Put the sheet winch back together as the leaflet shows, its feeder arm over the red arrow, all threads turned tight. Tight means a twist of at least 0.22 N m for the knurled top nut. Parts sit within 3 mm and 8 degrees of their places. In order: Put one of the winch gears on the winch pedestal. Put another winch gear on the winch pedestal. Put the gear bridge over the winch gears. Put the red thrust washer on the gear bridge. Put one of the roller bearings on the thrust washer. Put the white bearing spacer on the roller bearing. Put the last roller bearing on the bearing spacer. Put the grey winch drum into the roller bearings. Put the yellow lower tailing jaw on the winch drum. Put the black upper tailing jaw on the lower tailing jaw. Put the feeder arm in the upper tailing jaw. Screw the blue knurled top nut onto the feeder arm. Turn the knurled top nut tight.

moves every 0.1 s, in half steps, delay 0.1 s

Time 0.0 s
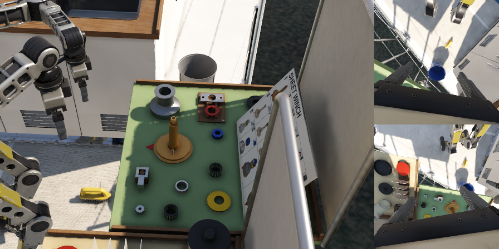C548 R426713445500600500464500593110e376680398 L419772537500600500464500593110e380730597

hold
B500500496
B500500485
B500500470
R499500497 L501500498 B500500456
B500500444
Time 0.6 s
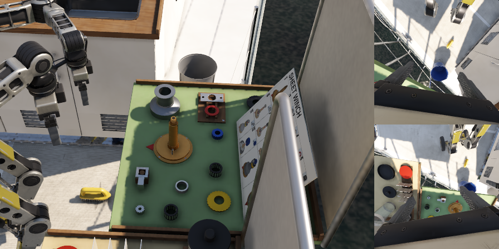C548 R423713439500600500470500595110e371680396 L421772531500600500470500595110e384730594

R499500497 B500500435
B500500430
L499500497 B500500428
B500500430
L500500500 B500500434
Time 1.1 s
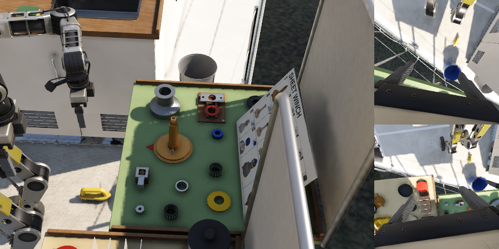C548 R403713416500600500495500600110e344681388 L425772505500600500495500600110e405730576

B500500442
B500500453
B500500466
R501500503 L501500503 B500500480
B502500492
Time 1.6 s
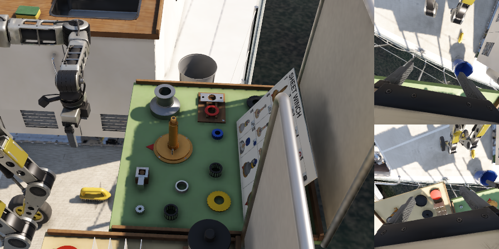C548 R386713403500600500514500599110e321681386 L424772487500600500513500599110e418730559

B509500498
R504500501 B520500497
B532500493
R505502498 B543500489
B552499487
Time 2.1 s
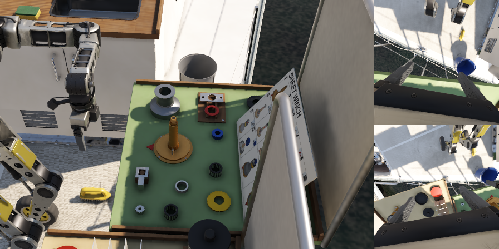C548 R392713401500600500515500599110e326680385 L432772485500600500515500599110e427730556

B559499486
B563499485
B564499485
B564499485
B562499485
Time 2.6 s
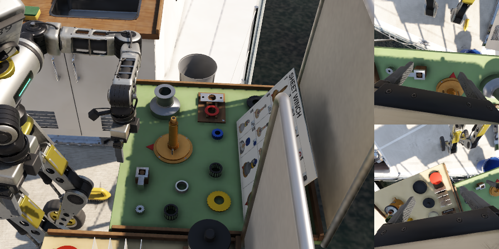C548 R422713391500600500521500598110e351680380 L466772472500600500521500598110e462730545

B557499486
B549500488
L497498501 B541500490
B531500493
B519500496
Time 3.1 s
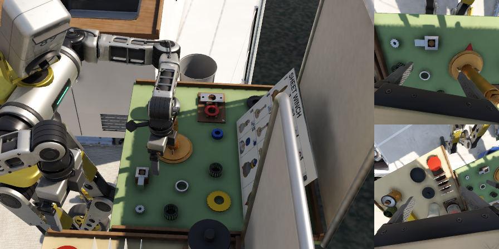C548 R444713382500600500526500597110e374680374 L492772462500600500525500597110e493730533

hold
hold
hold
hold
hold
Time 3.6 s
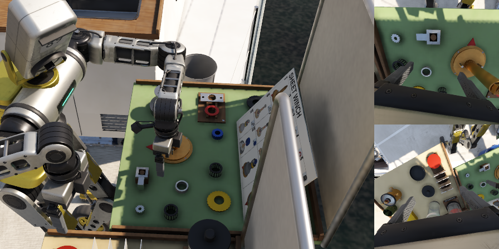C548 R446713382500600500526500597110e378680373 L494772460500600500526500597110e498730531

hold
hold
hold
L505500498498500499500
L512500496495502496500
L524502494490504492500
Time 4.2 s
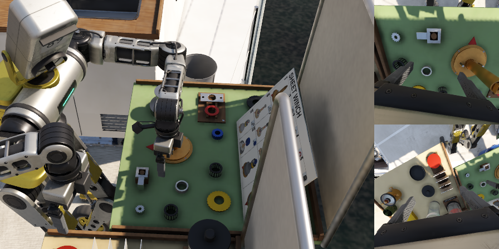C548 R446713381500600500526500597110e378680373 L495772460500600500526500597110e498730531

L533502491486504486500
L543498488483506483500
L552496487482508480500
L561492486479510475500
L571486488478512468500
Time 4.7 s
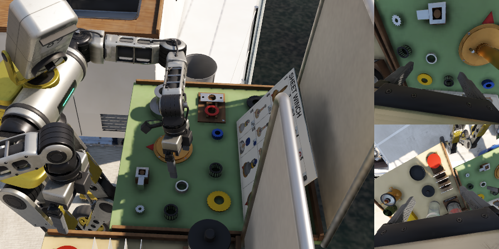C548 R446713381500600500526500597110e378680373 L505772458513598486531509595110e498730536

L579478489475514463500
L586470493476516457500e496516539
L591460497478518449500
L592448504480520444500
L589436512485524437500e490510550
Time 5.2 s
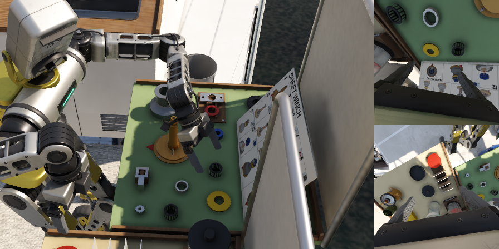C548 R446713381500600500526500597110e378680373 L529764455547579460551512585110e497733547

L583424518492526431500e487514551
L574414525496526424500
L561406531503526418500
L544402536509526414500e478510558
L526402540517526408500e474514559
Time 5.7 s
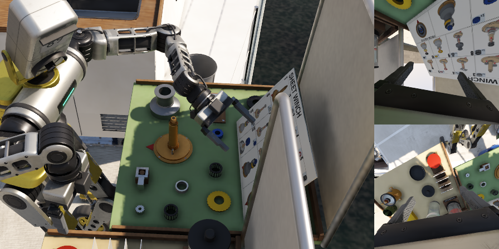C548 R446713381500600500526500597110e378680373 L549741462574533442567471569110e493735562

L504406540527526405500e471508562
L483412539534524404500
L464426534538524403500
L447440527543524403500
L436458523546524404500
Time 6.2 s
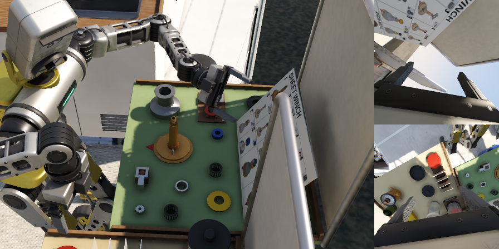C548 R446713381500600500526500597110e378680373 L546718472566487426524410537110e485736578

L429478518549524409500
L425496513548524418500
L429512512549524426500
L439528514552524434500e472502528
L454540519554522446500e477506521
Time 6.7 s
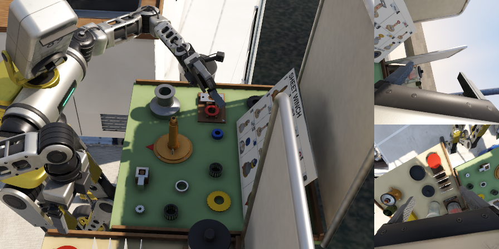C548 R446713381500600500526500597110e378680373 L527716477533487407452412495110e476736590

L473554526557516457500e481506516
L490558537558510466500e484504513
L510558548557502474500e488502510
L525554558554492482500e491502507
L536550569552484485500e491504507
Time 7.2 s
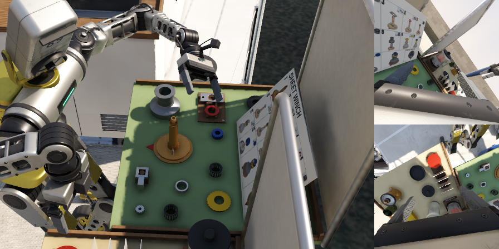C548 R446713381500600500526500597110e378680373 L523730487526528407425446463110e471736594

L543542580549478488500e492504505
L548534588545474493500e495502502
L547526590542470496500e493500506
L545518591536466496500e494502504
L539510591531466497500e495504502
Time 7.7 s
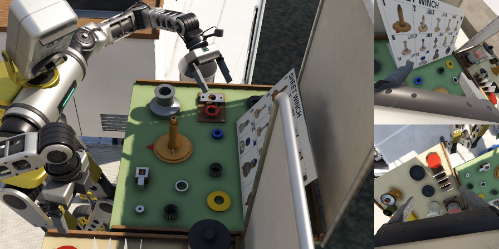C548 R446713381500600500526500597110e378680373 L535739510548559436435475428110e468737596

L534506587529468498500e494506504
L528502581524470498500e497504501
L520498572520472499500e497502503
L516496561515474499500e497500503
L511494551511478498500e497500501
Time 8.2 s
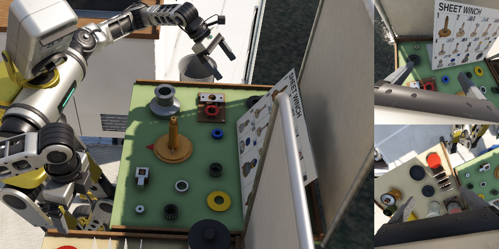C548 R446713381500600500526500597110e378681373 L543740532564570466458494409110e467738597

L507496539509484499500e497500501
L504498525506490500500e500500500
L501498513
hold
L500500500
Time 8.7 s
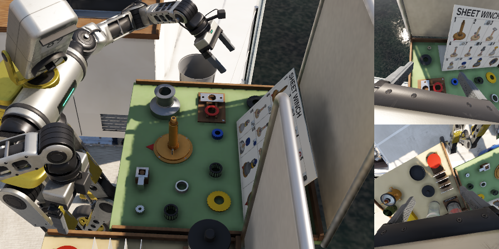C548 R446713381500600500526500597110e378680373 L544739540567571478468500405110e466738598

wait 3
R498500499500502500500
R497502497503504499500
R494504493506506496500
R491506490508510495500e483516494
R488508491510512495500e481518495
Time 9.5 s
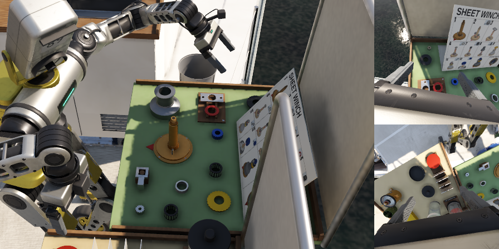C548 R446714381501600502529498596110e377682372 L544739540567571477468500405110e466738598

R488508491515514495500e480524490
R489512489517516494500e480532486
R489516489519518494500e478538485
R490518492522518493500e478542483
R491520495524520494500e479550482
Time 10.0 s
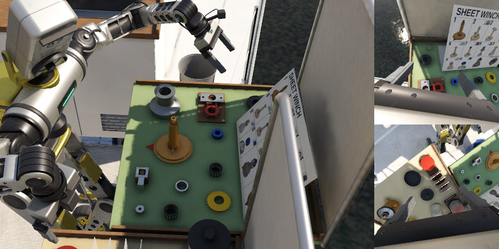C548 R442717378508598516541482589110e371690369 L544739540567571477468500405110e466738598

R494524498526518495500e484554481
R500526504529516496500
R507524509531514497500e497558480
R512524515531512497500e506562479
R517522523530508499500e514560480
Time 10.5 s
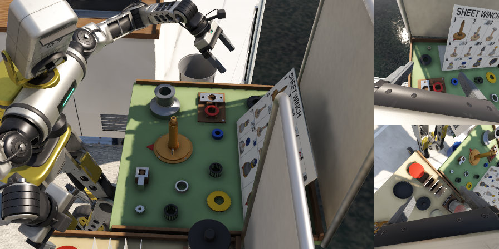C548 R442722378516592536553461576110e368704364 L544739540567571477468500405110e466738598

R523520530532506501500e525558479
R527518536530502505500e531556480
R531514543528498506500e544548480
R534510551524496509500
R540508558525496514500e563538485
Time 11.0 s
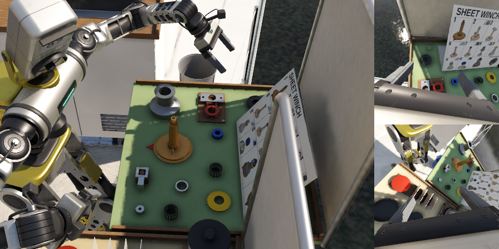C548 R447728386518578560557442558110e375720359 L544739540567571477468500405110e466738598

R545510562523496517500e569524487 Le499494502
R546514564521496523500e571512492 Le499498502
R548514571517496528500e579506495 Le499502502
R546518571512496532500e579498500 Le500502500
R539518568505498532500e573490504 Le500500500
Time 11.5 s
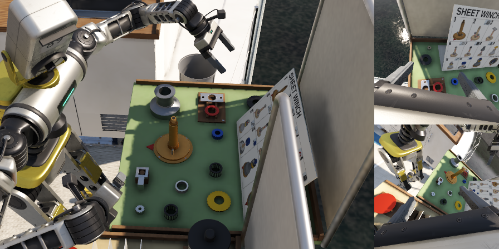C548 R459731402504565576565441548110e394726356 L544739539567571478468500405110e466738598

R533518566501498530500e567484508 Le500500500
R528518562498500529500e564480511
R525518558492502527500e557474513 Le500502500
R519518552490502526500e552470515
R516518544488502526500e547466517
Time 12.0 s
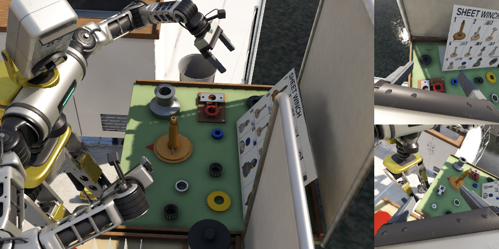C548 R469736422482562576580464548110e413721358 L544739540567571478468500405110e466737598

R513518539485504522500e542466518
R512516532484506520500e536468518
R509516527486506516500e532468518
R508516520486506514500e524474515
R507514515487504512500e520478514
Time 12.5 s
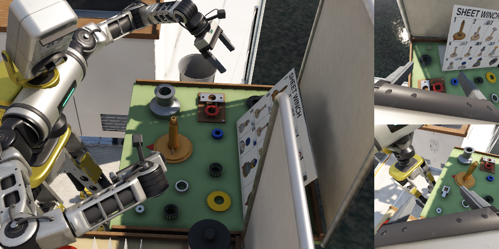C548 R473741432471567569587488548110e424712363 L544739540567571477468500405110e466738598

R505512510488504508500e517480513
R504508508492504505500e510486508
R502506505494504504500e506488507
hold
hold
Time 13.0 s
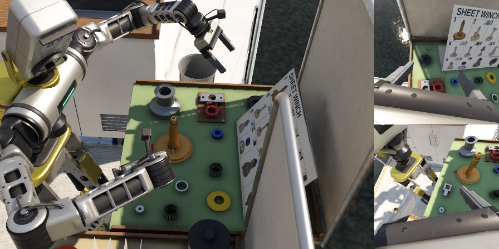C548 R474744435468571563589499545110e428707366 L544739540567571478468500405110e466738598

hold
L511508500500498500460
L526520499500498500460
L546536496500500500460
L562548495500500500475
